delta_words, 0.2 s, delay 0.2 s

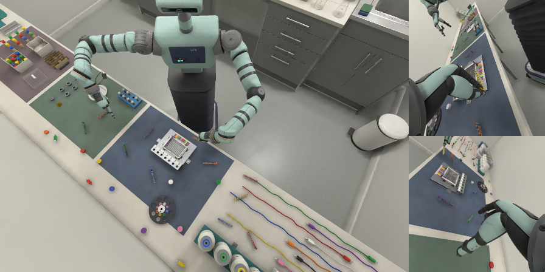R -509 820 494, 0 100 0, 48 0 -88, 60, tips 13 -10 103, 13 89 103, 5 37 62. L -15 917 354, -4 100 1, 97 4 -25, 0, tips 13 -34 105, 14 -46 106, 5 -37 57. Base. Camera 1012, -2 92 38, 100 2 0

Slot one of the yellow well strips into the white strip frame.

R right 0 tipaway 0 open 1t500499500i500500500m500500499 L left 15 up 5 away 4 ccw 6 tipleft 1t501493498i501507498m500500500 B500500500
